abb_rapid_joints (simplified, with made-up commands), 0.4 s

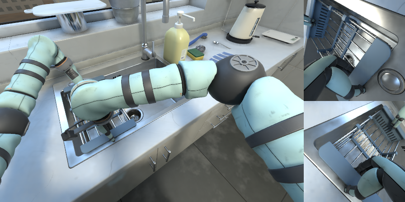R joints 117 15 -85 88 114 -90 90, 421 143 4, -33 -28 -90, 75 50 -43, 19, tips 12 24 104, 17 55 105, 2 56 104. L joints 78 44 -15 45 110 -125 -98, 701 334 3, 57 0 -82, 63 64 44, 20, tips 13 -21 105, 18 -52 106, 4 -54 105. Torso joints 123. Base. Head 0 32. Camera 237 2 402, 66 0 -75, 0 -100 0
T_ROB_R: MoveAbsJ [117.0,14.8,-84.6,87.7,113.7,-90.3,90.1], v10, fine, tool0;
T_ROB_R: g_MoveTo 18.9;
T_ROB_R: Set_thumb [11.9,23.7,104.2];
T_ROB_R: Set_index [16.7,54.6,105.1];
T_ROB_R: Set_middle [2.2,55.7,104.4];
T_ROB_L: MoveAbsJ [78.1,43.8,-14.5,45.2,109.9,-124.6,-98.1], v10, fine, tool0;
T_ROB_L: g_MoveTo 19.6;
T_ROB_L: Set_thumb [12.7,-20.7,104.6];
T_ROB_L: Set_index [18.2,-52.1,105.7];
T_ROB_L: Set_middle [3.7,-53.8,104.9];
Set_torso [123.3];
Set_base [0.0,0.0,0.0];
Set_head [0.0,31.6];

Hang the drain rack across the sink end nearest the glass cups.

T_ROB_R: MoveAbsJ [116.5,14.7,-85.0,88.0,113.2,-89.9,90.1], v10, fine, tool0;
T_ROB_R: g_MoveTo 22.5;
T_ROB_R: Set_thumb [12.7,21.6,104.2];
T_ROB_R: Set_index [16.7,55.8,105.1];
T_ROB_R: Set_middle [2.0,58.4,104.5];
T_ROB_L: MoveAbsJ [78.0,43.7,-14.5,45.4,108.9,-123.7,-98.5], v10, fine, tool0;
T_ROB_L: g_MoveTo 22.8;
T_ROB_L: Set_thumb [12.8,-19.6,104.6];
T_ROB_L: Set_index [18.0,-54.0,105.9];
T_ROB_L: Set_middle [3.6,-56.4,104.9];
Set_torso [122.5];
Set_head [0.2,31.6];
